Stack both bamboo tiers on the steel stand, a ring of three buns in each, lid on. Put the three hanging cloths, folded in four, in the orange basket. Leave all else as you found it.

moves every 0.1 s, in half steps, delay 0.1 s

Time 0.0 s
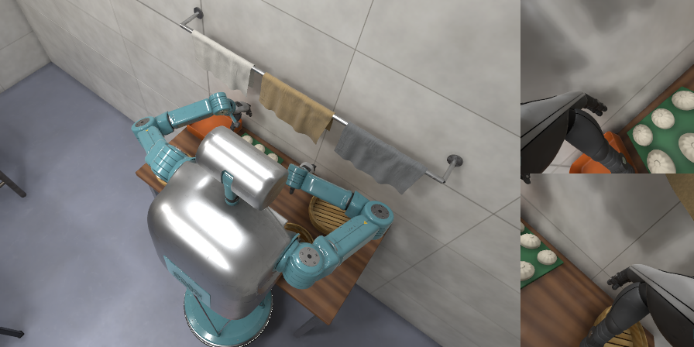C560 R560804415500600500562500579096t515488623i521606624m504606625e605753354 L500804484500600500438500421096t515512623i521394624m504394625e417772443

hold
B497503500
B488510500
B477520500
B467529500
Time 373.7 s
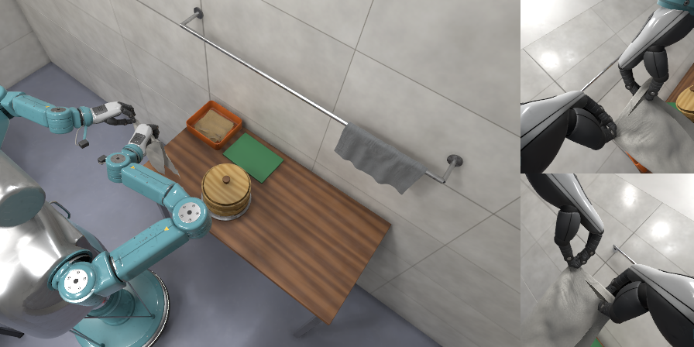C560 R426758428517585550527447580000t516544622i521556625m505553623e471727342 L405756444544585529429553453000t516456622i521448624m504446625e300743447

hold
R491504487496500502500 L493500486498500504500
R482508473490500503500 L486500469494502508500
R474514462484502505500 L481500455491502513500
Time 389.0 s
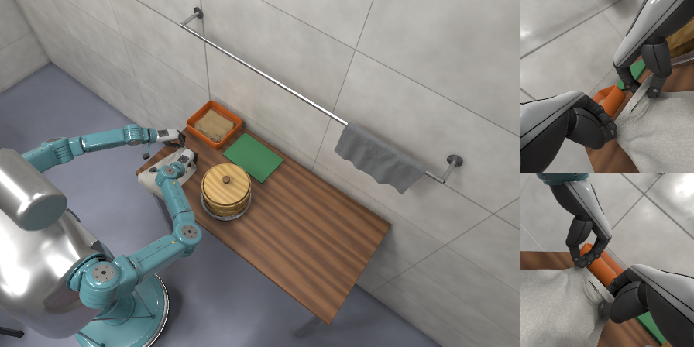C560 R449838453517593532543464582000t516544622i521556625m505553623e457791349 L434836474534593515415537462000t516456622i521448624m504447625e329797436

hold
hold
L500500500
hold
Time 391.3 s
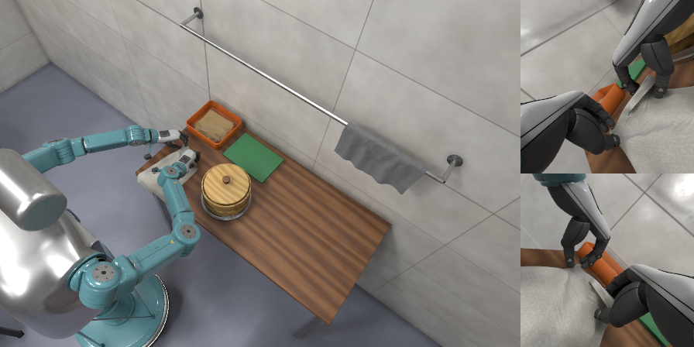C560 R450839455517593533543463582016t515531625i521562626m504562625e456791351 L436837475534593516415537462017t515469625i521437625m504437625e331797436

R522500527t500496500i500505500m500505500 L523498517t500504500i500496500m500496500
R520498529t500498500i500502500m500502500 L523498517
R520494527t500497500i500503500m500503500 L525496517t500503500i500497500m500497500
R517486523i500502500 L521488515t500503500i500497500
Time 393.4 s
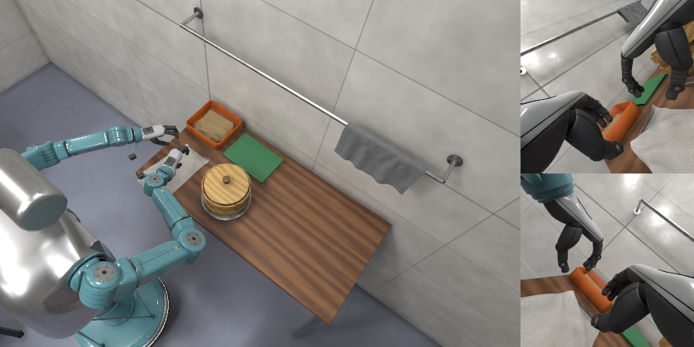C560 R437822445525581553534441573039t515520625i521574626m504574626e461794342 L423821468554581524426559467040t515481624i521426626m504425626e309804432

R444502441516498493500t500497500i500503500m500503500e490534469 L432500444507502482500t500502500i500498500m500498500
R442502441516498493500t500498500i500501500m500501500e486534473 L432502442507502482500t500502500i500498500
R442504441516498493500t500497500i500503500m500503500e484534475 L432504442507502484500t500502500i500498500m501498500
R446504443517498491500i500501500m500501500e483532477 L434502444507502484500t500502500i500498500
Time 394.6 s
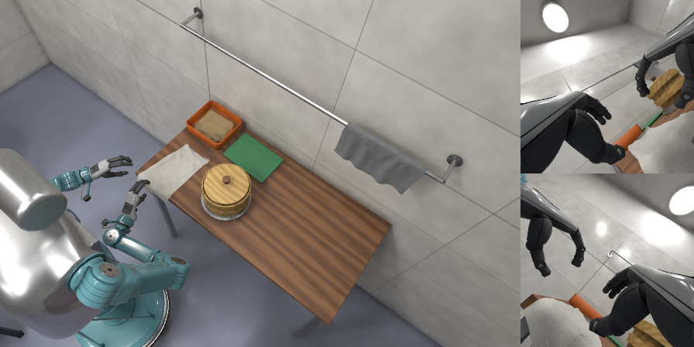C560 R404830412535544582518410541052t515514625i522580626m504581626e445815327 L382827434583544534459590484053t515487624i521419626m504419626e272813381

R477554483521498491500 L468548474509500477500
R483560491517500491500 L477550481507500482500
R490554497514500493500 L485544487505500486500
R494542498510500495500 L492534493503500490500
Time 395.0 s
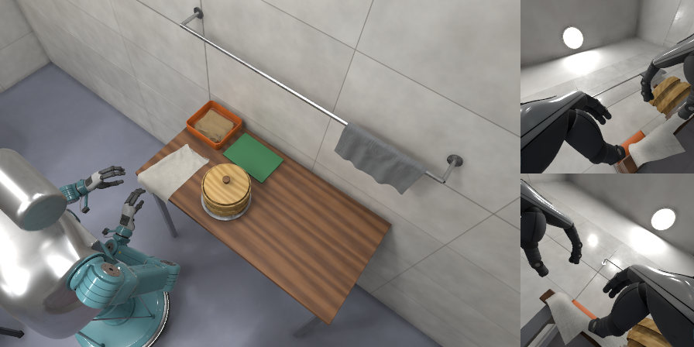C560 R400841410537530588511405528053t515513625i522581626m504581626e436819327 L377837430588530536472595488053t515487624i521419626m504419626e276816374

R498524498 L498518496502500494500
L500506500
hold
hold
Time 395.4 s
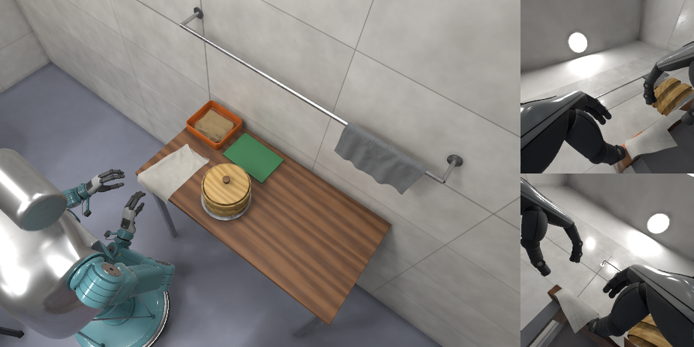C560 R400844410537528589511404526054t515513625i522581626m504581626e434820327 L377839430589528537475596489053t515487624i521419626m504419626e278817374

hold
hold
R502484502494498502500
R504466504488496505500m500499500e538486502
R506452508482494507500e550480503
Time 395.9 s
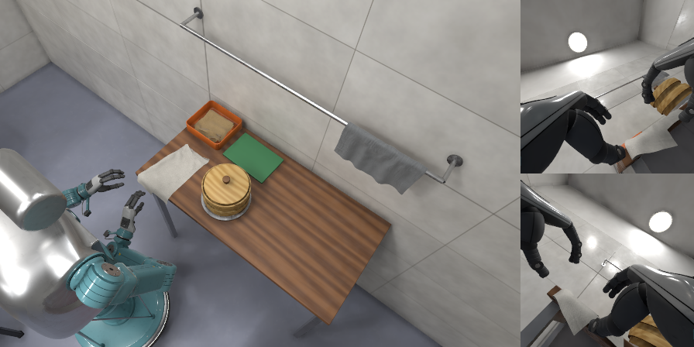C560 R400841410536532588512405530054t515513625i522581626m504581626e438819327 L377839430589528536475596489053t515487624i521419626m504419626e278817374

R509448513479492509500t500501500i500499500
R511454519477490509500
R513466523474490508500
R520476535474490508500
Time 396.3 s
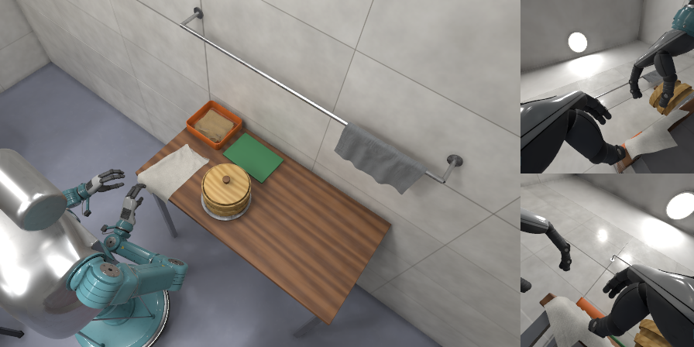C560 R402832414527549583515413547052t515513625i521580626m504581626e448814327 L377839430589528536475596489053t515487624i521419626m504419626e278817374

R527480546474492508500e537466522
R532484558474492508500e536462530
R536488564476490507500e534458530
R538490564476490507500e534456530
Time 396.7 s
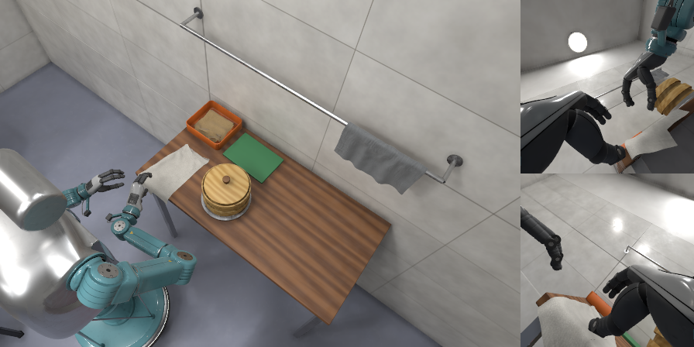C560 R409829426518567572516426565052t515513625i521580626m504581626e455806332 L377839430589528537475596489053t515487624i521419626m504419626e278817374

R538494558474490506500
R533504548476492505500
R528514538478494505500
R522520527482494505500
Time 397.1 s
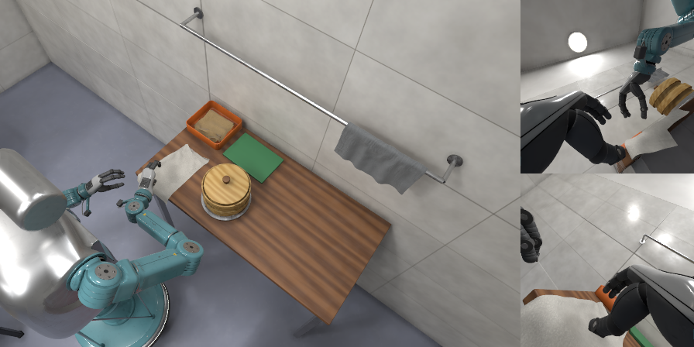C560 R415831436511579561514438577052t515513625i521580626m504581626e460799338 L377839430589528537475596489053t515487624i521419626m504419626e278817374

R513520517488496503500
R506514508
hold
hold
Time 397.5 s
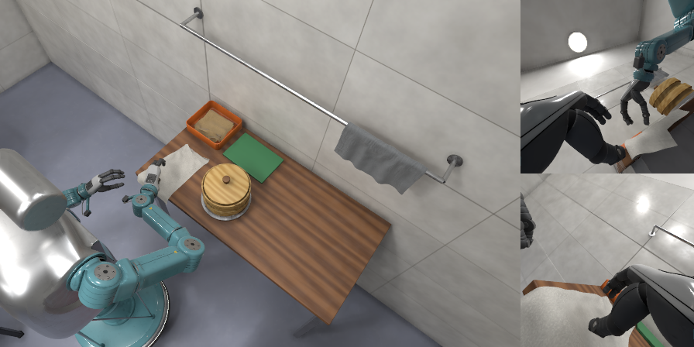C560 R417833437510581558514441580052t515513625i521580626m504581626e460797339 L377839430589528536475596489053t515487624i521419626m504419626e278817374

R500500500
hold
R500502500
R500506500
R500508500
R500510500
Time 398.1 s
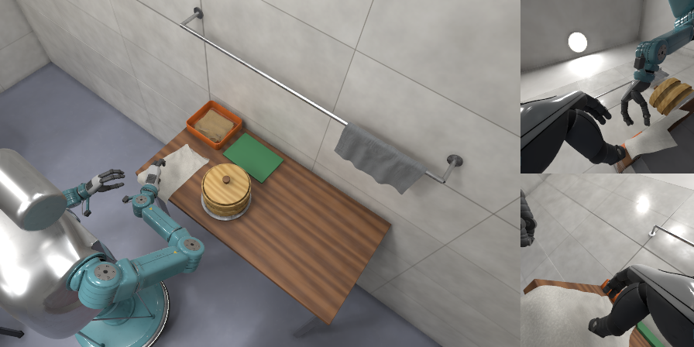C560 R417835437510581558514441580052t515513625i521580626m504581626e460798339 L377839430589528536475596489053t515487624i521419626m504419626e278817374

R500510500e502496502
R500508500e502496502
R500508500
R500510500
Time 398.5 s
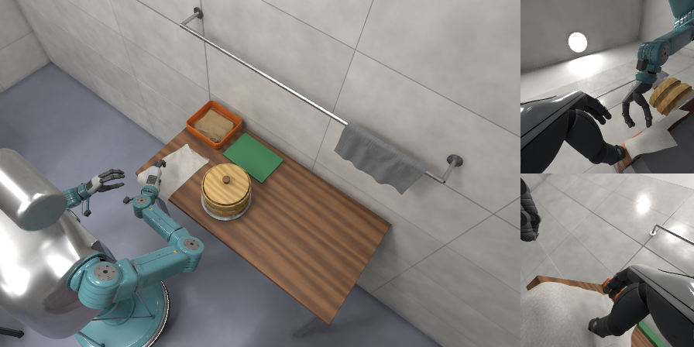C560 R417836437510581558514441580052t515513625i521580626m504581626e460798339 L377839430589528536475596489053t515487624i521419626m504419626e278817374

R500508500
R500510500
R500500500t500498500
hold
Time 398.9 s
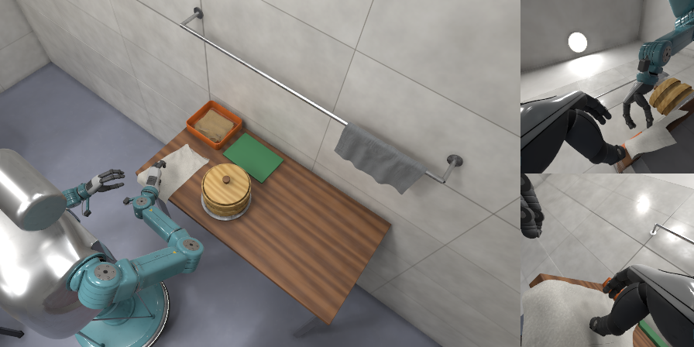C560 R417837437510581558514441580049t515516625i521580626m504581626e460798339 L377839430589528536475596489053t515487624i521419626m504419626e278817374

Rt500496500
hold
hold
hold
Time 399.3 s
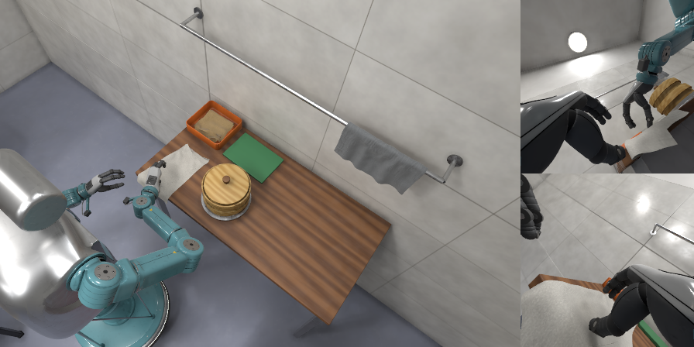C560 R417837437510581558514441580051t515514625i521580626m504581626e460798339 L377839430589528537475596489053t515487624i521419626m504419626e278817374

hold
hold
Rt499497500
hold
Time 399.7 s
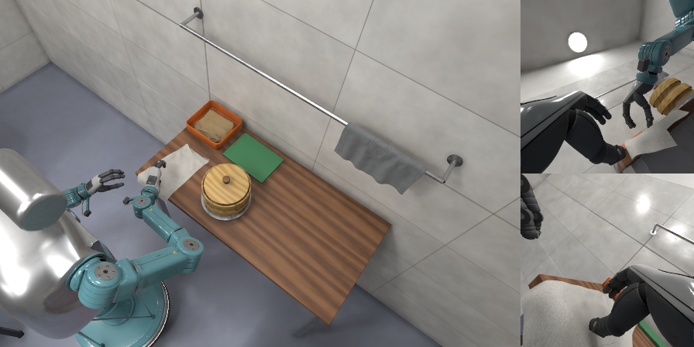C560 R417837437510581558514441580051t515514625i521580626m504581626e460798339 L377839430589528536475596489053t515487624i521419626m504419626e278817374

hold
hold
hold
hold
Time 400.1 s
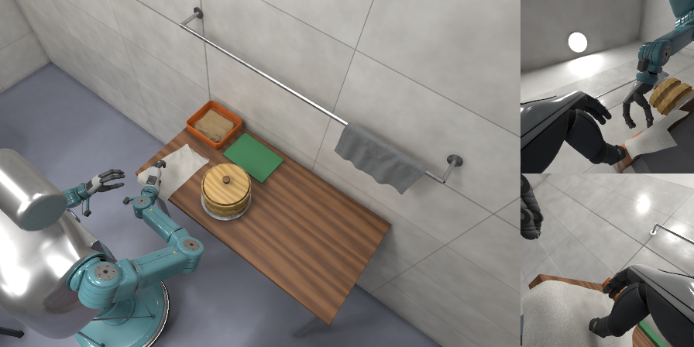C560 R417837437510581558514441580052t515514624i521580626m504581626e460798339 L377839430589528536475596489053t515487624i521419626m504419626e278817374

Rt499497500
R502500500t499496500
R506502500t500496499
R512502497
R516502493
R518502493t499497500
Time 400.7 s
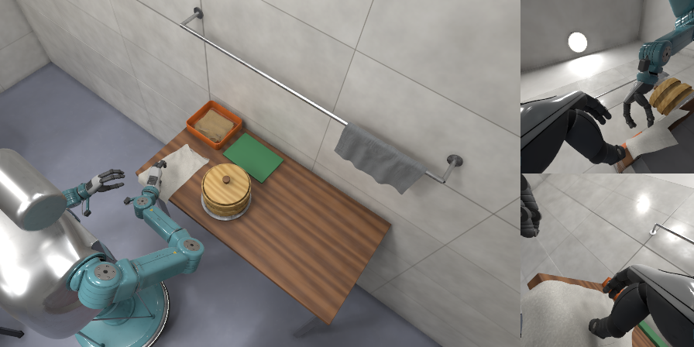C560 R418837437510581558514441580053t516513624i521580626m504581626e461798337 L377839430589528536475596489053t515487624i521419626m504419626e278817374

R518502493
R518502495
R520502495t499498501
R520502495500498500500t498498501
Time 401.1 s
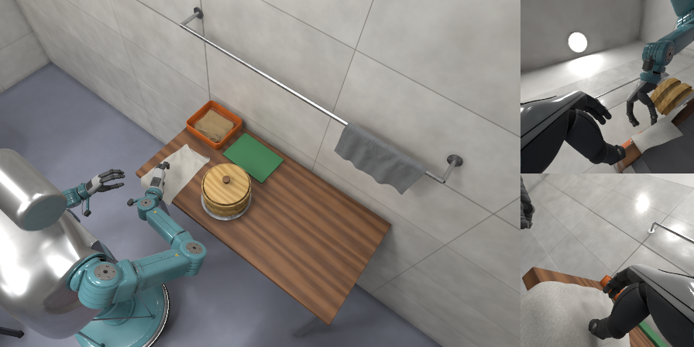C560 R422837435510581558514441580053t516513624i521580626m504581626e463797335 L377839430589528536475596489053t515487624i521419626m504419626e278817374

R518502495
R520502495
R520502495
R518502495
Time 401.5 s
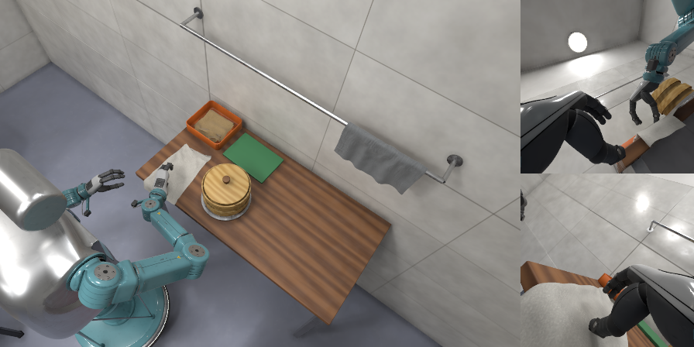C560 R426837434509581558514441580052t515514624i521580626m504581626e465796332 L377839430589528536475596489053t515487624i521419626m504419626e278817374

R516502495e510492495
R514502497
R512502497
hold
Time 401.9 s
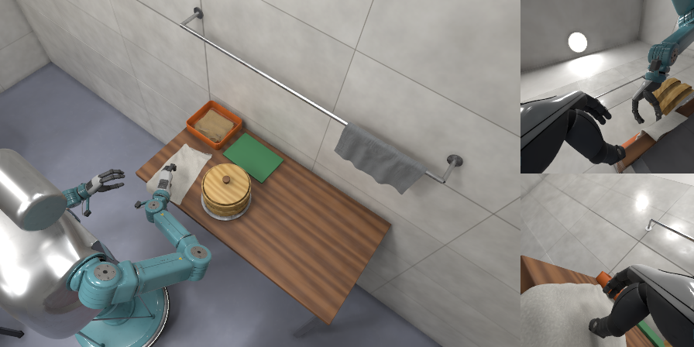C560 R429837433509581558514441580052t515514624i521580626m504581626e467795331 L377839430589528537475596489053t515487624i521419626m504419626e278817374

R504502500
hold
hold
hold
R500484498
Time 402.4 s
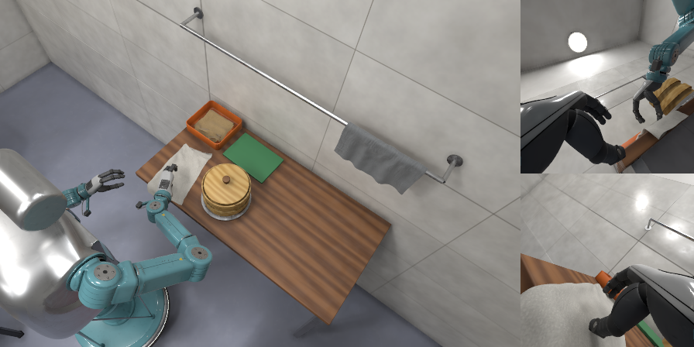C560 R429837433509581558514441580052t515514624i521580626m504581626e467795331 L377839430589528536475596489053t515487624i521419626m504419626e278817374

R498468496
R489466487510504497500t500499500
R480478473518508495500t501502500
R469486456524510495500e480538473
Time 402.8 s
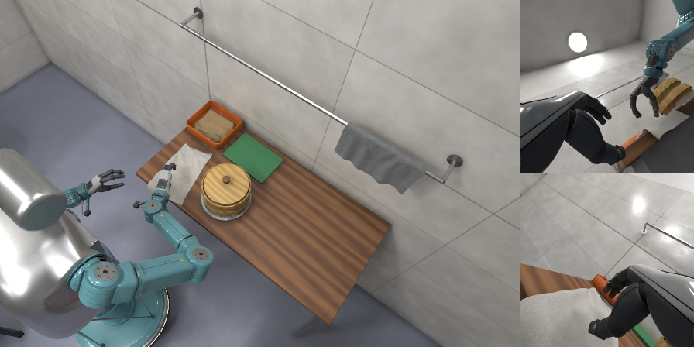C560 R427831430512577562515436576054t514511625i521580626m504581626e467796329 L377839430589528536475596489053t515487624i521419626m504419626e278817374

R462490442528512492500e476542467
R458496436530512492500e470546466
R458500440530512492500e466546468
R467504450528510492500e466542476
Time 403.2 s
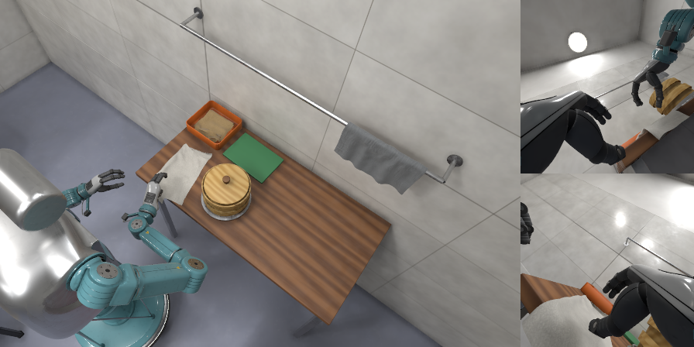C560 R420829418522562575517422560052t515513625i521580626m504581626e462805322 L377839430589528536475596489053t515487624i521419626m504419626e278817374

R473506460528508492500e467536482
R478514467529508490500e465532486
R480520471529508490500e463528492
R482526473527508488500
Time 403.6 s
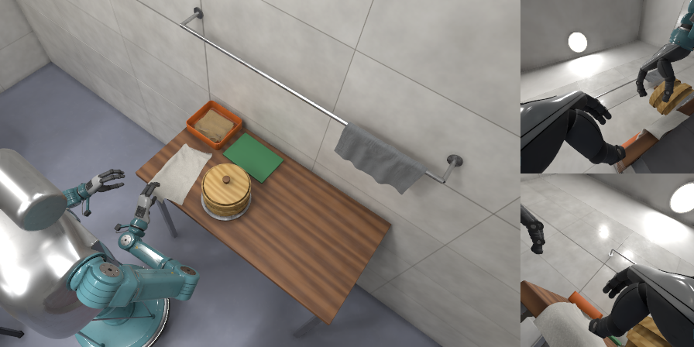C560 R415831411530543585515410541052t515513625i521580626m504581626e454812319 L377839430589528536475596489053t515487624i521419626m504419626e278817374

R486532475527508488500
R489536481527508490500
R491540485527508490500
R493546488525508490500
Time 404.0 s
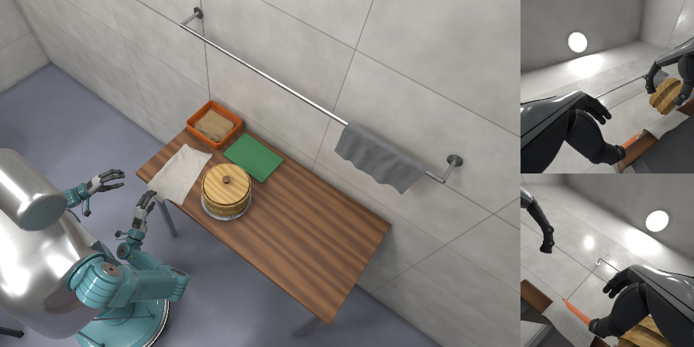C560 R413837406538523590509403521052t515513625i521580626m504581626e444818319 L377839430589528537475596489053t515487624i521419626m504419626e278817374

R495552490521506491500
R498546494515504491500
R500538498512504493500
R500522500
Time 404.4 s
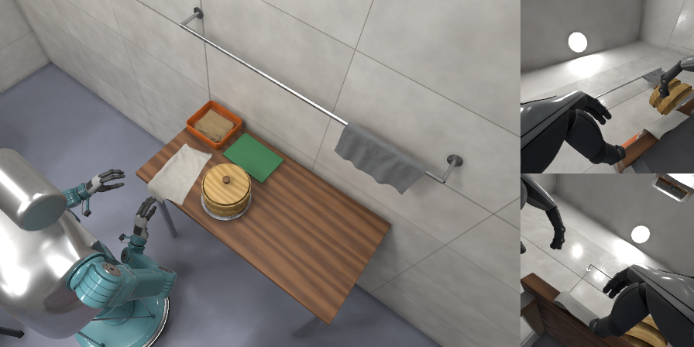C560 R412846405542508590503400507052t515513625i521580626m504581626e433822323 L377839430589528537475596489053t515487624i521419626m504419626e278817374

R500508500
hold
hold
hold
R504504508
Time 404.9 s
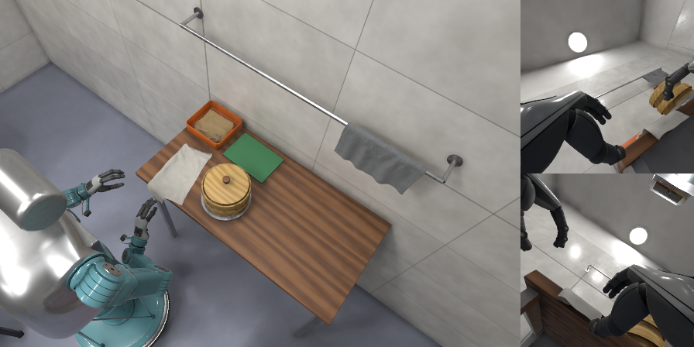C560 R412847405543507590503400507052t515513625i521580626m504581626e432822323 L377839430589528536475596489053t515487624i521419626m504419626e278817374

R509506515
R512506525
R516506529
R518504529
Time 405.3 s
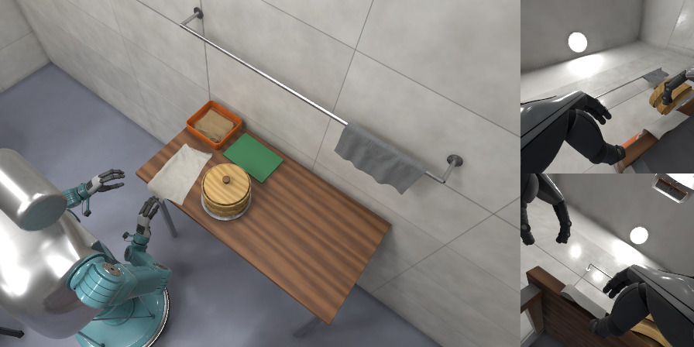C560 R414848410543507590503400507052t515513625i521580626m504581626e430822326 L377839430589528537475596489053t515487624i521419626m504419626e278817374

R518502527
R513500521
R511500513t500503500i500497500m500497500
R506498506i500498500m500498500
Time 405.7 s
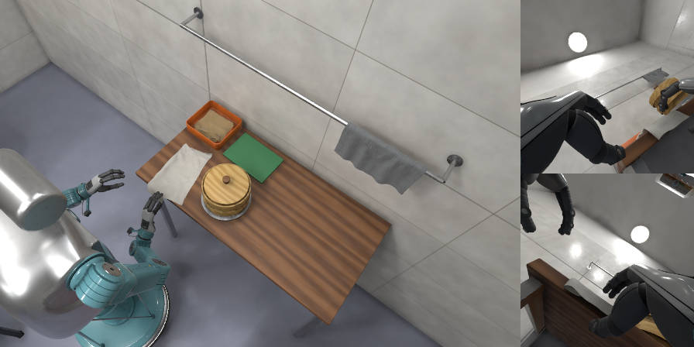C560 R418849414543507590503400507050t515514625i521579626m504579626e429821328 L377839430589528537475596489053t515487624i521419626m504419626e278817374

R502496502t501507499i499495499m500497499
R498494498t500504500i500496500m500496500
R498494498i500497500m500498500
R498494498t500507499i500495499m500496499
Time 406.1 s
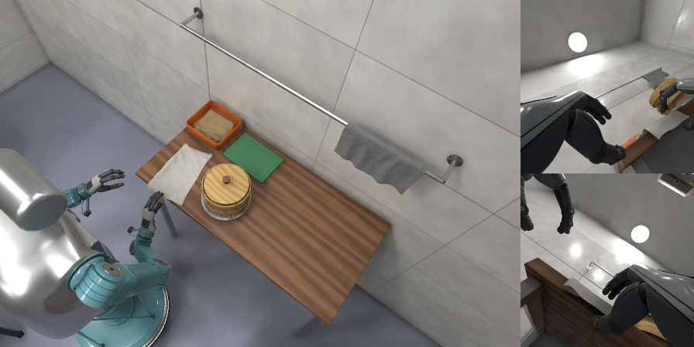C560 R418848414543508590503400507042t515519624i521575625m504576625e431821328 L377839430589528536475596489053t515487624i521419626m504419626e278817374

R498494498t500503500i500496500m500496500
R496494496t500504500i500496500m500495500
R496496494t500502501i500497501m500496501
R496496494t500503500i500496500m500495500
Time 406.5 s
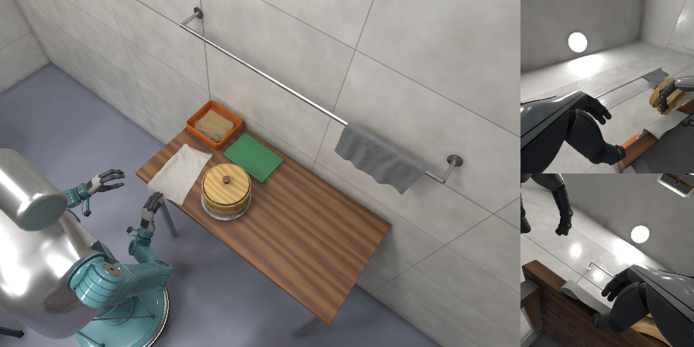C560 R417847413543508590503400507032t515523624i521570625m504571625e432821327 L377839430589528536475596489053t515487624i521419626m504419626e278817374

R498496494t500504500i500495500m500495500
R498496494t500505500i500494500m500495500
R496498494i500495500m500495500
R496498494t500504500i500495500m500495500
